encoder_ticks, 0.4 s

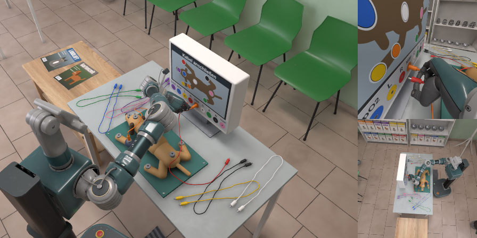R joints 103 4 -122 61 -109 104 -13, 695 -118 110, 50 -30 -81, -29 -94 17, 2, tips 18 34 106, 18 58 108, 7 45 63, -10 43 56, -22 41 51. Torso joints 575. Base. Camera -258 -639 1209, 58 34 -74, 51 -86 0
3221,2096,656,2742,809,3227,1897,2,18,34,106,18,58,108,7,45,63,-10,43,56,-22,41,51,575,0,0,2048

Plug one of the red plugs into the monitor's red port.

3207,2074,661,2660,824,3222,1828,0,18,41,103,19,51,104,7,44,63,-11,42,56,-21,41,51,575,0,0,2048
